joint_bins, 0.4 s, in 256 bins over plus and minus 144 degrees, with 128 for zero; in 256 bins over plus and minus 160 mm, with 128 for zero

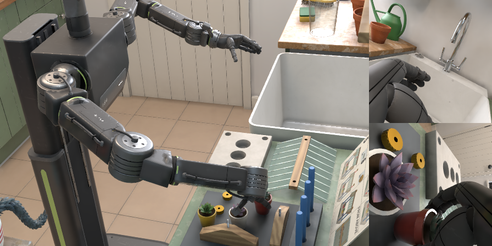R joints 78 35 -99 56 141 -66 -138, 599 -161 50, 39 33 -86, -65 76 0, 45, tips 13 10 105, 20 67 106, 5 69 106, -8 33 56, -18 33 50. L joints 95 112 -115 130 -9 -19 158, 447 396 206, 70 -58 -43, -68 -73 -12, 81, tips 13 10 103, 18 -89 104, 3 -90 105, -11 -90 102, -24 -88 86. Torso joints 719. Base. Camera 820 -1308 1043, -29 79 -53, 95 29 -8

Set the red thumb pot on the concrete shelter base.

133 130 126 136 128 130 134 89 129 140 128 127 123 127 128 123 127 128 128 126 129 128 126 128 128 128 128 128 128 128 255 128 128 128 128 128 128 128 128 128 128 128 128 128 128 128 128 128 128 128
